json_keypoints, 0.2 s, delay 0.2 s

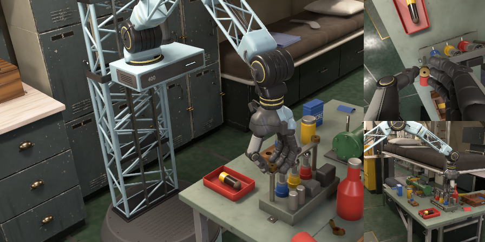R 857 -167 167, 0 0 -100, 34 94 0, 22, tips 0 -23 175, 30 19 177, 0 22 178, -30 18 177. Camera 1500 -961 826, -70 55 -45, 65 76 -9
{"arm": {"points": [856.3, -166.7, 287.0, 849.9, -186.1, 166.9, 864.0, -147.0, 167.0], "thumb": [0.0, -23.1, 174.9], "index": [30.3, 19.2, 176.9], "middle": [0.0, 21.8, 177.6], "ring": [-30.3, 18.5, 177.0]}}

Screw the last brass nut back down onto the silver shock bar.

{"arm": {"points": [856.1, -166.6, 287.9, 844.8, -171.7, 167.8, 869.4, -160.5, 168.0], "thumb": [0.0, -18.2, 173.2], "index": [30.3, 17.9, 176.9], "middle": [0.0, 16.3, 176.7], "ring": [-30.3, 17.1, 176.9]}}
